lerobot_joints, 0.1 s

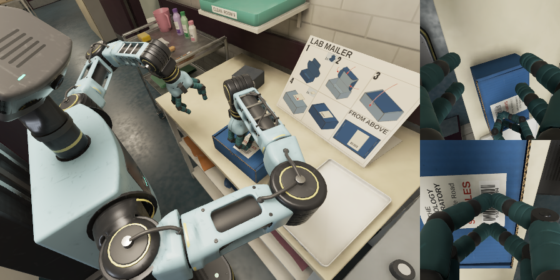R joints 84 20 -83 94 85 -95 -110, 451 -17 106, 0 0 -100, -100 -6 0, 0, tips 19 -3 130, 19 7 130, -19 5 130, -19 -5 129. L joints 101 63 -83 136 -94 94 66, 402 191 200, 34 2 -94, 93 -12 34, 59, tips 19 38 131, 19 -38 131, -19 -38 131, -19 38 131. Torso joints 635. Base. Camera 162 -411 673, 27 63 -73, 81 -56 -17
{"right_j1.pos": 84.1, "right_j2.pos": 19.6, "right_j3.pos": -82.6, "right_j4.pos": 94.1, "right_j5.pos": 84.6, "right_j6.pos": -95.4, "right_j7.pos": -109.6, "right_grip.pos": 0, "right_thumb_x.pos": 18.6, "right_thumb_y.pos": -3.3, "right_thumb_z.pos": 129.6, "right_index_x.pos": 18.6, "right_index_y.pos": 6.9, "right_index_z.pos": 130.2, "right_middle_x.pos": -18.6, "right_middle_y.pos": 4.9, "right_middle_z.pos": 129.8, "right_ring_x.pos": -18.6, "right_ring_y.pos": -5.5, "right_ring_z.pos": 129.2, "left_j1.pos": 101.4, "left_j2.pos": 62.8, "left_j3.pos": -82.8, "left_j4.pos": 135.8, "left_j5.pos": -93.5, "left_j6.pos": 93.7, "left_j7.pos": 65.8, "left_grip.pos": 53, "left_thumb_x.pos": 18.9, "left_thumb_y.pos": 37.8, "left_thumb_z.pos": 130.8, "left_index_x.pos": 18.6, "left_index_y.pos": -37.9, "left_index_z.pos": 130.7, "left_middle_x.pos": -18.6, "left_middle_y.pos": -37.7, "left_middle_z.pos": 131.0, "left_ring_x.pos": -18.6, "left_ring_y.pos": 37.6, "left_ring_z.pos": 130.9, "t1.pos": 635.2, "forward.pos": 0.0, "left.pos": 0.0, "turn_left.pos": 0.0}

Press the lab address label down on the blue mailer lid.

{"right_j1.pos": 84.5, "right_j2.pos": 19.5, "right_j3.pos": -82.2, "right_j4.pos": 93.9, "right_j5.pos": 85.2, "right_j6.pos": -96.0, "right_j7.pos": -109.7, "right_grip.pos": 0, "right_thumb_x.pos": 18.6, "right_thumb_y.pos": 11.2, "right_thumb_z.pos": 122.6, "right_index_x.pos": 18.6, "right_index_y.pos": -16.1, "right_index_z.pos": 118.2, "right_middle_x.pos": -18.6, "right_middle_y.pos": -15.8, "right_middle_z.pos": 118.0, "right_ring_x.pos": -18.6, "right_ring_y.pos": 14.9, "right_ring_z.pos": 117.6, "left_j1.pos": 101.4, "left_j2.pos": 62.8, "left_j3.pos": -82.8, "left_j4.pos": 135.7, "left_j5.pos": -93.5, "left_j6.pos": 93.7, "left_j7.pos": 65.8, "left_grip.pos": 54, "left_thumb_x.pos": 18.9, "left_thumb_y.pos": 38.0, "left_thumb_z.pos": 130.8, "left_index_x.pos": 18.6, "left_index_y.pos": -38.2, "left_index_z.pos": 130.7, "left_middle_x.pos": -18.6, "left_middle_y.pos": -37.9, "left_middle_z.pos": 130.7, "left_ring_x.pos": -18.6, "left_ring_y.pos": 37.3, "left_ring_z.pos": 130.7, "t1.pos": 635.2, "forward.pos": 0.0, "left.pos": 0.1, "turn_left.pos": 0.0}
